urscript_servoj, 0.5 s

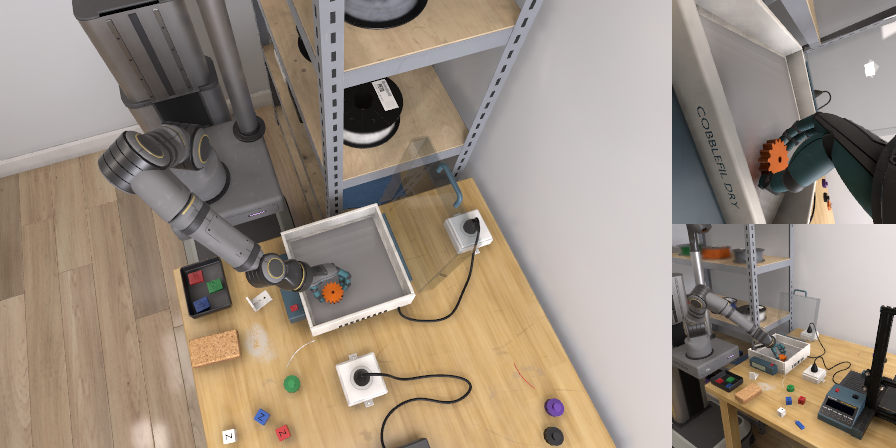R joints 26 35 49 115 39 24 -135, 447 232 791, 39 15 -91, -27 96 4, 45, tips 13 8 105, 17 65 106, 3 66 105. Torso joints 433. Camera 735 154 1821, -40 12 -91, 32 95 -1
servoj([0.4566, 0.6123, 0.8538, 2.0016, 0.6798, 0.4248, -2.3511])
rq_move(112)
set_thumb([0.013, 0.008, 0.105])
set_index([0.017, 0.065, 0.106])
set_middle([0.003, 0.066, 0.105])
set_torso([0.433])

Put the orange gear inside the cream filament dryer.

servoj([0.4584, 0.6089, 0.8536, 2.0012, 0.6788, 0.4281, -2.3482])
rq_move(90)
set_thumb([0.013, 0.004, 0.105])
set_index([0.018, 0.069, 0.106])
set_middle([0.003, 0.070, 0.105])
